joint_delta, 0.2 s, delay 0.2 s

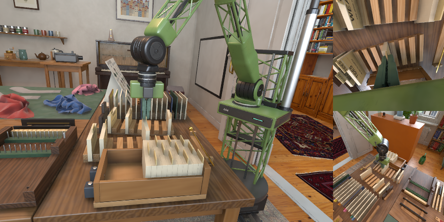R joints 1 39 100 0 41 -61, 868 -9 102, 0 0 -100, -87 49 0, 2. Torso joints 577. Base. Camera 1241 493 346, -65 -69 -31, -74 67 7

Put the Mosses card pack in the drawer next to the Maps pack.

R486466440500594513498
